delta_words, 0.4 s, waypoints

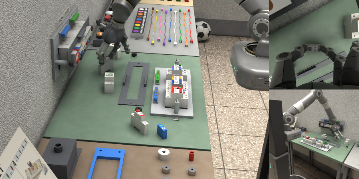R -100 766 1810, -27 94 19, 57 -1 82, 39, tips 0 -34 175, 30 121 160, 0 28 177, -30 121 160. Camera 837, 2 45 89, 100 -4 0

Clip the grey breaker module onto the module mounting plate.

R up 5 close 17t500534487i500488509m500455478r500487509
